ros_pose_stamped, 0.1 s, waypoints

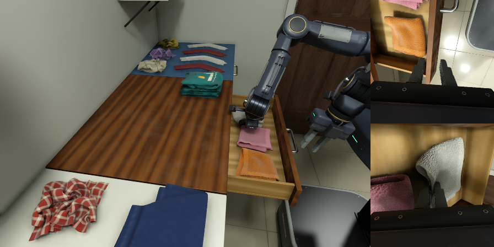R 497 -152 725, 1 -64 -77, 1 -77 64, 9. L 332 125 849, 30 1 -95, -95 -1 -30, 29. Base. Camera 598 720 1349, 18 -77 -61, -98 -21 -3
right_pose: {position: {x: 0.4973, y: -0.1516, z: 0.7247}, orientation: {x: 0.940, y: 0.004, z: 0.003, w: 0.340}}
right_gripper: {position: 0.0086}
left_pose: {position: {x: 0.3321, y: 0.1253, z: 0.8490}, orientation: {x: -0.701, y: 0.697, z: -0.107, w: 0.110}}
left_gripper: {position: 0.0290}
base: {forward: 0.0000, left: 0.0000, turn_left: 0.000}

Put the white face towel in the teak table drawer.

right_pose: {position: {x: 0.4972, y: -0.1526, z: 0.7243}, orientation: {x: 0.942, y: 0.004, z: 0.003, w: 0.336}}
right_gripper: {position: 0.0058}
left_pose: {position: {x: 0.3321, y: 0.1248, z: 0.8491}, orientation: {x: -0.701, y: 0.697, z: -0.107, w: 0.110}}
base: {forward: -0.0001, left: 0.0000, turn_left: 0.000}
